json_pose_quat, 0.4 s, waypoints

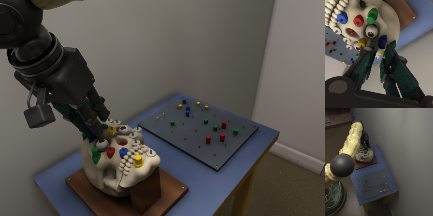R 610 161 173, 25 -34 -91, 81 59 0, 17. Camera 240 244 414, 71 -46 -54, -57 -82 -5
{"arm": {"position": [0.610, 0.161, 0.173], "rotation": [0.194, 0.442, 0.870, -0.098], "gripper": 0.017}}

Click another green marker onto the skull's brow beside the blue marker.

{"arm": {"position": [0.615, 0.146, 0.196], "rotation": [0.195, 0.437, 0.873, -0.097]}}
